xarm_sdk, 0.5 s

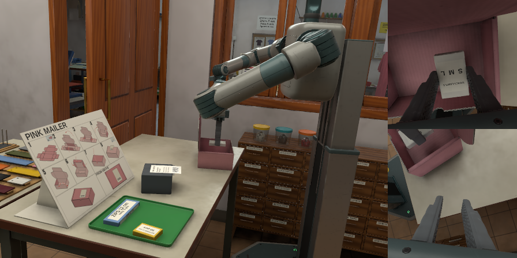R 393 -339 162, 0 34 -94, 76 -61 -22, 34. L 389 -127 86, 0 1 -100, -1 -100 -1, 49. Base. Camera 445 1449 535, 4 -97 -24, -100 -5 6
right.set_servo_cartesian([393.3, -338.8, 162.4, -167.0, -15.1, 48.2])
right.set_gripper_position(224)
left.set_servo_cartesian([389.2, -127.0, 86.0, -179.7, 0.2, -0.3])
left.set_gripper_position(326)
base.move(0.0, 0.0, 0.0)

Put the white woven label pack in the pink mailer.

right.set_servo_cartesian([393.3, -338.2, 162.5, -167.1, -15.0, 48.2])
left.set_servo_cartesian([389.0, -133.0, 20.0, -179.9, 0.0, -0.4])
left.set_gripper_position(317)
base.move(0.1, 0.0, 0.0)
